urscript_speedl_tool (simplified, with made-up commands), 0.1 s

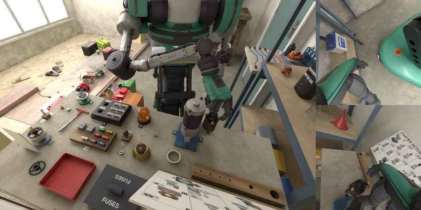R 215 386 377, 0 100 0, 45 -1 -89, 64, tips 15 7 125, 24 86 125, 6 86 125, -10 40 66, -22 39 60. L 430 958 795, -1 88 48, -4 -48 88, 96, tips 15 12 123, 21 -106 124, 4 -106 125, -13 -107 122, -28 -104 102. Base. Camera 1447, 1 70 72, 100 -1 0

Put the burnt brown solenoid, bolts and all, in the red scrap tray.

right: speedl(in_tool([0.005, 0.003, 0.112, 0.00, 0.00, 0.00]), a=5)
right: rq_move(85)
right: set_thumb([0.000, 0.000, 0.000])
right: set_index([0.000, 0.000, 0.000])
right: set_middle([0.000, 0.000, 0.000])
right: set_ring([0.000, 0.000, 0.000])
right: set_little([0.000, 0.000, 0.000])
left: speedl(in_tool([0.000, 0.000, 0.000, 0.00, 0.00, 0.00]), a=5)
left: rq_move(0)
left: set_thumb([0.000, 0.000, 0.000])
left: set_index([0.000, 0.000, 0.000])
left: set_middle([0.000, 0.000, 0.000])
left: set_ring([0.000, 0.000, 0.000])
left: set_little([0.000, 0.000, 0.000])
set_base([0.000, 0.000, 0.00])
